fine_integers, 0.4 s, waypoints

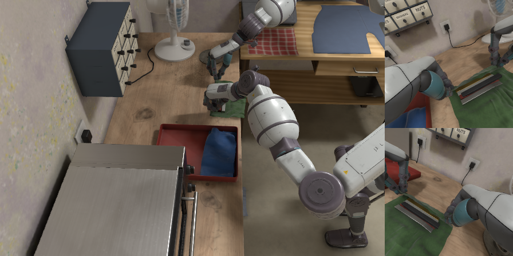R 736 -223 880, 11 24 -96, 98 14 15, 0, tips 20 51 154, 28 65 155, 5 63 154. L 737 -29 881, 11 -24 -97, -98 12 -14, 0, tips 18 -49 154, 29 -62 155, 6 -61 154. Base. Camera 700 984 1855, 9 -67 -74, -100 -9 -4
73645,-22339,88001,-19782,-23196,-3947,0,1988,5122,15391,2844,6546,15546,523,6251,15373,73654,-2935,88064,20050,-22904,3888,0,1839,-4909,15384,2935,-6235,15470,621,-6138,15450,0,0,0

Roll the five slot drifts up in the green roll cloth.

72308,-22413,87370,-20231,-23521,-5670,0,2337,7574,14444,2857,4717,14798,596,5623,15041,72389,-2903,87330,20445,-23321,5547,0,2337,-7495,14467,2898,-4571,14782,669,-5477,15095,-8,2,0
